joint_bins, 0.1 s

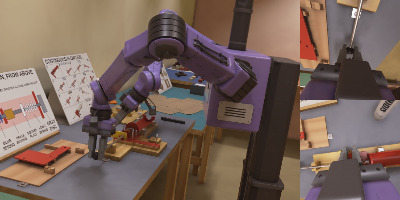R joints 123 16 48 124 -94 -71 143, 455 -69 83, 53 -9 -84, -16 -99 0, 16. L joints 125 40 34 112 -58 -62 -30, 462 223 45, 1 2 -100, -98 19 0, 23. Torso joints 770. Base. Camera 227 1367 492, 7 -98 -21, -99 -10 12

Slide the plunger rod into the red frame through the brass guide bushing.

128 131 132 123 146 131 112 44 128 129 128 127 129 127 126 0 128 128 128 128
